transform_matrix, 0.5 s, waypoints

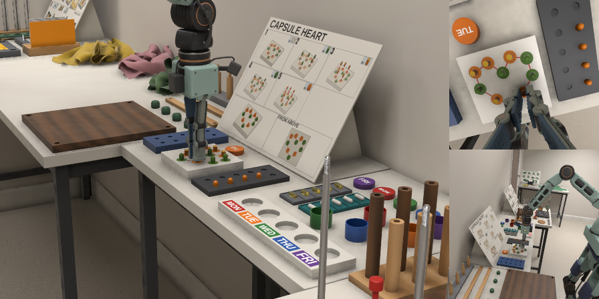R 534 -81 47, 1 0 -100, -8 -100 0, 9. Base. Camera -197 -1340 535, 51 80 -32, 84 -54 0
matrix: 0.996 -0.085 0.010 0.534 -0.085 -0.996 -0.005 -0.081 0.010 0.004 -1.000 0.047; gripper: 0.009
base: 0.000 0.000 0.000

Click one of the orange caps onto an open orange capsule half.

matrix: 0.996 -0.085 0.009 0.533 -0.085 -0.996 -0.004 -0.081 0.009 0.004 -1.000 0.047; gripper: 0.024
